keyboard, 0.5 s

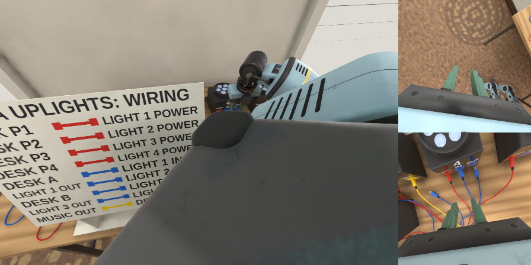R 159 425 522, -4 97 24, 99 0 16, 31. L -464 233 -461, -29 94 18, 54 0 84, 30. Base. Head -58 48. Camera 565, 0 74 67, 100 0 0

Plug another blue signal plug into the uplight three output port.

R> d41 f58 w61 i6 q1 j1
